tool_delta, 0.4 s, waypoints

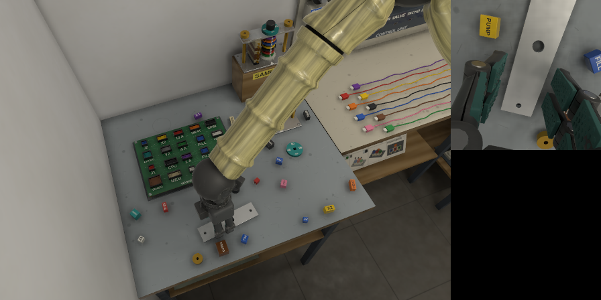R -31 820 309, 1 100 0, 45 -1 -89, 51. Base. Camera 1679, -1 84 54, 100 2 0

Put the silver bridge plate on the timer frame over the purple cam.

R500500520500500500500 B500500500
